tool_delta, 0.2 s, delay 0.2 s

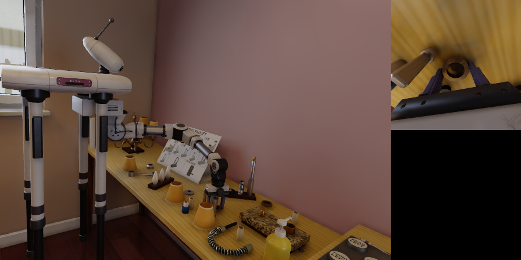R 161 618 1203, 2 100 0, 94 -1 34, 61. Base. Camera 637, 2 19 98, 100 -9 0

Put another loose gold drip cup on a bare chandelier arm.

R500500490500500500495 B500500500
